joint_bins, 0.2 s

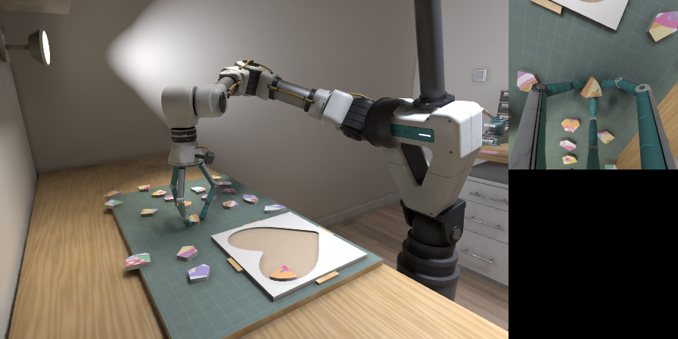R joints 136 47 -117 109 108 -80 59, 635 -229 829, 0 0 -100, 100 -5 0, 38, tips 0 -26 199, 22 12 199, -22 12 199. Torso joints 158. Base. Camera 794 505 1169, -40 -87 -28, -90 43 -3

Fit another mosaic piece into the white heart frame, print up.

128 128 128 128 128 128 128 44 128 131 128 125 126 128 131 126 128 128 128 128 128
